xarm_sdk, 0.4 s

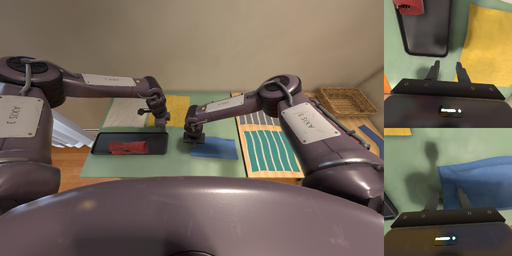R 411 -11 796, -1 -1 -100, -8 -100 1, 45. L 497 158 873, 0 0 -100, 100 0 0, 40. Base. Head 0 60. Camera 123 1 1508, 49 0 -87, 0 -100 0
right.set_servo_cartesian([410.7, -11.2, 796.4, 179.6, 0.3, -4.3])
right.set_gripper_position(348)
left.set_servo_cartesian([497.0, 158.1, 872.8, 179.8, 0.1, 89.9])
left.set_gripper_position(312)
base.move(0.0, 0.0, 0.0)
head.move(0.0, 60.2)

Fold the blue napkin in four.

right.set_servo_cartesian([410.8, -11.7, 790.6, 179.5, 0.3, -3.9])
head.move(0.0, 60.1)
